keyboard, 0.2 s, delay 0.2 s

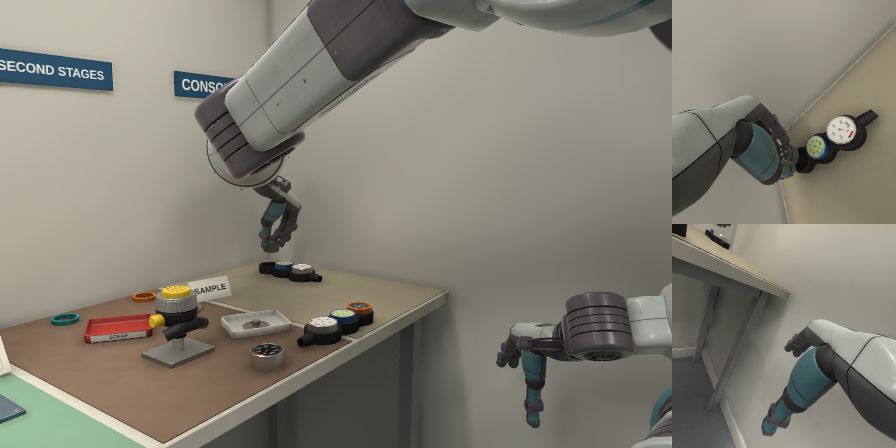R 332 436 902, -8 95 30, -3 -30 95, 119, tips 21 -14 152, 30 130 154, 6 130 155. L -152 249 1295, -28 94 19, -56 0 -83, 29, tips 21 -33 153, 30 -83 155, 5 -82 154. Base. Camera 1184, 0 16 99, 100 -1 0

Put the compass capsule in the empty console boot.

L> w1 x15
